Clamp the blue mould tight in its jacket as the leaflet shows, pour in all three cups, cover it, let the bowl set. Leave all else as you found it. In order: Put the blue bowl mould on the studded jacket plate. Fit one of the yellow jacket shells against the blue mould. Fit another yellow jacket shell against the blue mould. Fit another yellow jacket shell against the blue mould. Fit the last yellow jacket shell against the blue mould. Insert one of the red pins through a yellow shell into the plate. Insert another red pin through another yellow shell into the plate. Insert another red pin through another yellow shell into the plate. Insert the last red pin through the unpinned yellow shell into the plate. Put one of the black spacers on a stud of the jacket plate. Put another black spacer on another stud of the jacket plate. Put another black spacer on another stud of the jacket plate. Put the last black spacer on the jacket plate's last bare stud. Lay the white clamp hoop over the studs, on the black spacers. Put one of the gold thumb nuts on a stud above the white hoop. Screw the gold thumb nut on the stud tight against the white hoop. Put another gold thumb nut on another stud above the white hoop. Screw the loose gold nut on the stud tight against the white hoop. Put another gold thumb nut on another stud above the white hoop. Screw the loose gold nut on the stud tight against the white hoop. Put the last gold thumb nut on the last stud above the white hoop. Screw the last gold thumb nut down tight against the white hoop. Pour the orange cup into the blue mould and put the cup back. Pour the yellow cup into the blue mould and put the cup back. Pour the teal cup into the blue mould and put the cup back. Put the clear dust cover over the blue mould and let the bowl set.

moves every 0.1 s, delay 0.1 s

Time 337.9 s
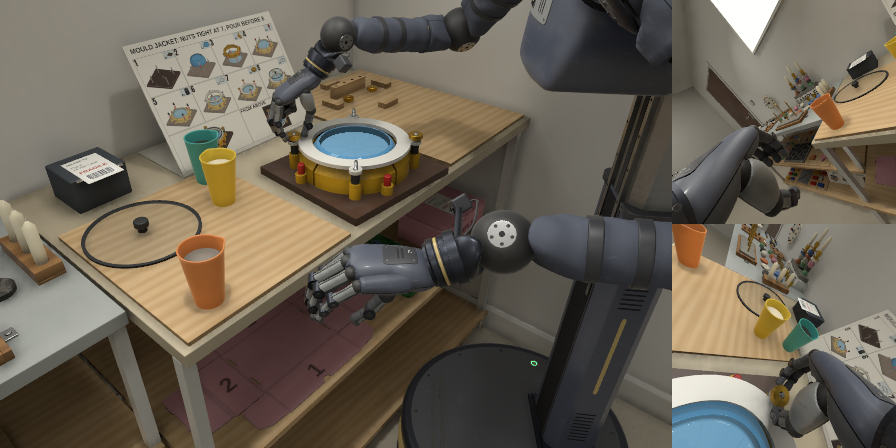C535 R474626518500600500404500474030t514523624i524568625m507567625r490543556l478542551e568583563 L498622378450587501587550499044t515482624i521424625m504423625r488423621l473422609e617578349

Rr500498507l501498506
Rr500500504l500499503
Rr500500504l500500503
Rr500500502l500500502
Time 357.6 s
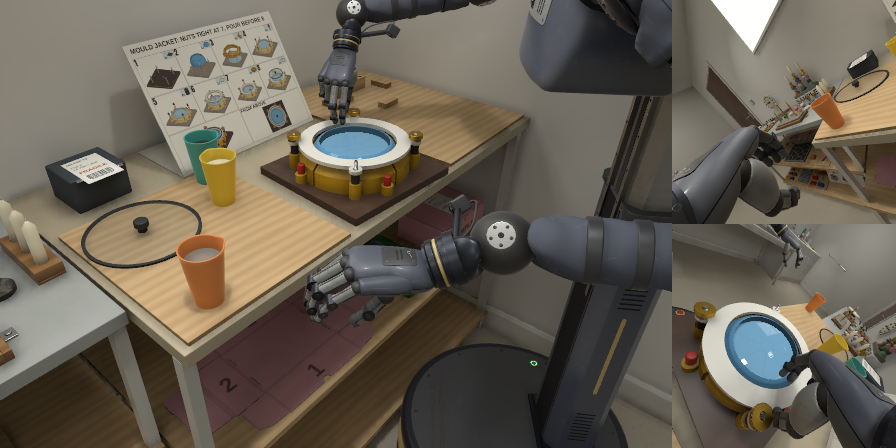C535 R503624544499600499471499404047t509522623i524584625m506584625r490541566l478539560e583563583 L497622377450587501587550499044t515482624i521424625m504423625r488423621l473422609e617578349

R525503492501490499500t506483501 L501499501
R520503482500490499500t512489501
R508504476499490498500t515497502
R496504475499490498500t515502502
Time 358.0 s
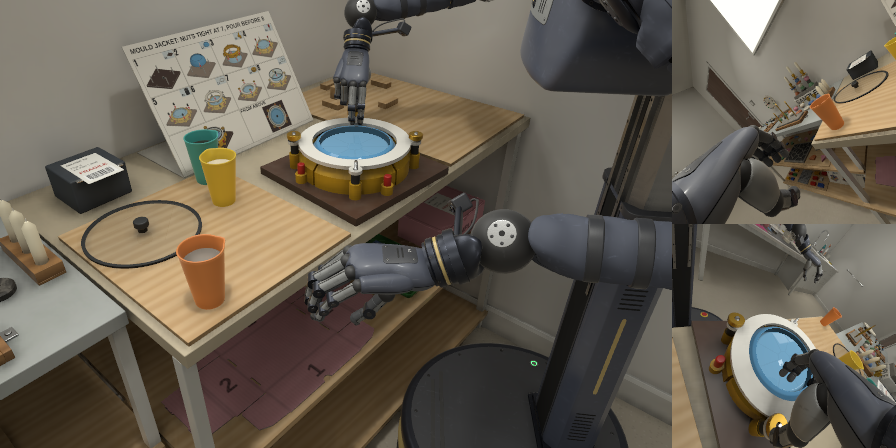C535 R510624541499600501486501401071t505499623i524584625m506584625r490541566l478539560e586561584 L498622378450586501586550499044t515482624i521424625m504423625r488423621l473422609e617578349

R487503480499490499500t510504502i500499500
R480503490498490499500t503518502i500496500m500496499r500500499l501501499
R480502503498490499500t496531503i499491500m500492499r500500497l501500497 L501501497
R485503519498490500500t490525503i499496500m500495499l501500497
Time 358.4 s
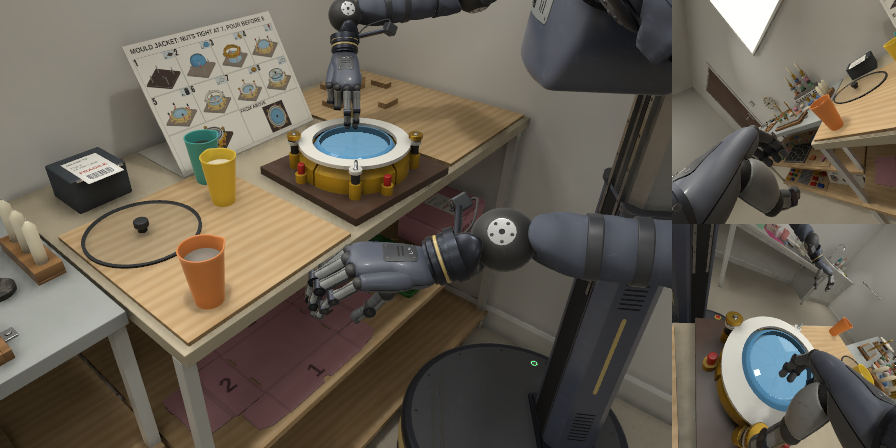C535 R505624537500600502500502400079t528488622i524582625m506582625r490541565l479539559e577566580 L498622378450586501586550499044t515482624i521424625m504423625r488423621l473422609e617578349

R499506529498489500500t493515501m500499500r500500497
R514509535498489500500t492509500i500498500m500498500l500501498
R519510530498492500500t492505500i500493500m500494500 L498499503
R511504516t498508499i500493499m500492499r500501499
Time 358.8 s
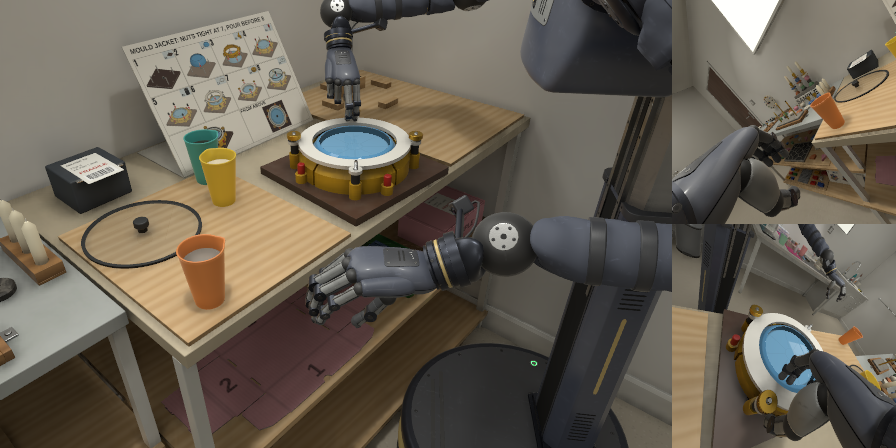C535 R506625548500600501515501401050t517512625i523577625m506578624r490541562l479540556e574565580 L498622377450587501587550499044t515482624i521424625m504423625r488423621l473422609e617578349

Rt499510498i500495499
Rt499502500i501503500m500502501r500499505l500499504
Rt499498501i501505501m500505502r500500502l500500502
Rt500496501r500500502l500500502
